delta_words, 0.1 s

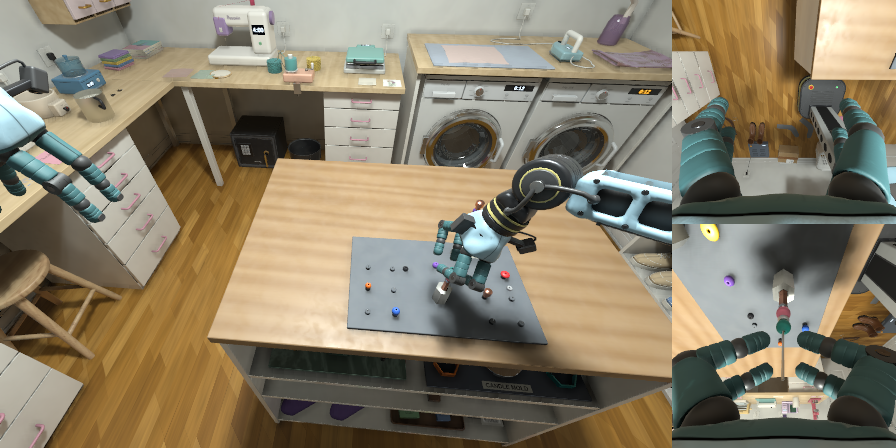R 197 445 319, -37 93 4, -9 0 -100, 23, tips 19 -20 109, 19 19 109, -19 19 109, -19 -19 109. L -350 239 273, 0 100 0, 100 0 -9, 112, tips 19 66 131, 19 -66 131, -19 -66 131, -19 66 131. Base. Camera 561, 0 72 69, 100 0 0

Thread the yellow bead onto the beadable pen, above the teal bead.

R right 2 up 43 away 1 ccw 2 tipright 1 close 1t500500500i500500500m500500500r500500500 L right 0 tipaway 0 B500500500
